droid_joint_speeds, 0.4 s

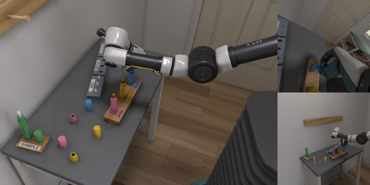R joints 55 3 40 -31 -112 115, 557 -361 125, 0 0 -100, -57 -82 0, 19, tips 15 27 124, 24 60 125, 6 64 126, -10 43 56, -21 42 51. Torso joints 343. Base. Camera 474 494 833, 4 -71 -71, -99 -10 5

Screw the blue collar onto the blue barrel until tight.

[0.00, 0.00, 0.00, 0.00, 0.00, 0.00, 0.60, 0.000, -0.028, 0.000, 0.000, 0.041, 0.001, 0.000, 0.028, 0.000, 0.000, -0.005, 0.009, -0.001, -0.003, 0.002, 0.000, 0.000, 0.000, 0.000]
